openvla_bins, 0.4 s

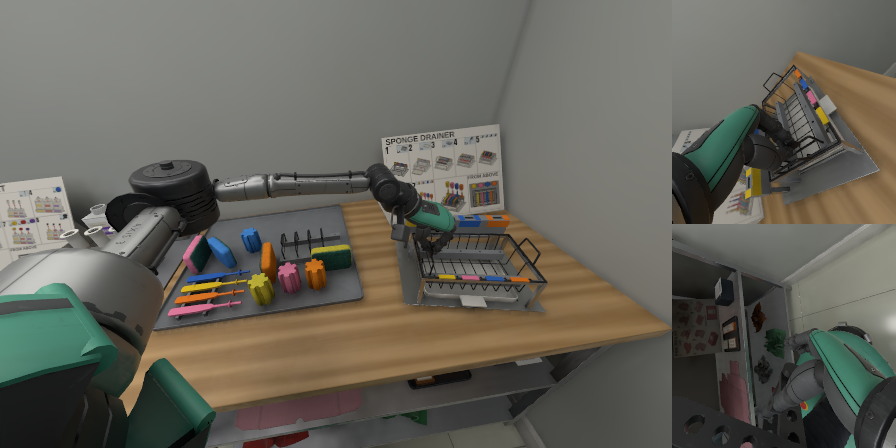R 249 675 230, -41 -43 80, 73 37 57, 96, tips 15 -12 123, 21 106 124, 4 106 125, -13 107 122, -28 104 102. L 222 54 522, 19 66 73, -98 10 17, 0, tips 14 -39 124, 24 -52 126, 6 -53 125, -10 -42 56, -22 -42 51. Base. Head 32 28. Camera 1283, -8 -81 -58

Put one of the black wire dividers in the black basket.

128 128 128 128 128 128 255 128 128 128 128 128 128 128 128 128 128 128 128 128 128 128 128 130 129 128 128 128 1 128 128 128 128 128 128 128 128 128 128 128 128 128 128 128 128 128 128 128 128
